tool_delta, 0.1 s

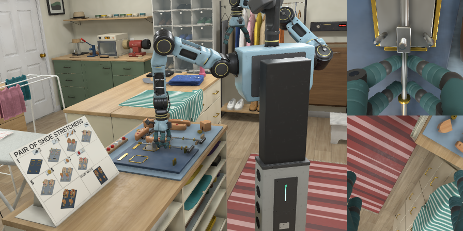R 345 230 2012, 0 100 0, -100 0 -9, 112, tips 19 -66 131, 19 66 131, -19 66 131, -19 -66 131. L -88 677 1619, -1 100 -4, 39 4 92, 3, tips 19 8 131, 19 -11 131, -19 -10 131, -19 8 131. Base. Camera 1605, -2 31 95, 100 5 0

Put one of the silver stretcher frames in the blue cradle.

R500500500500500500500 L500500499500500500499t500501500i500499500m500499500r500501500 B500500500
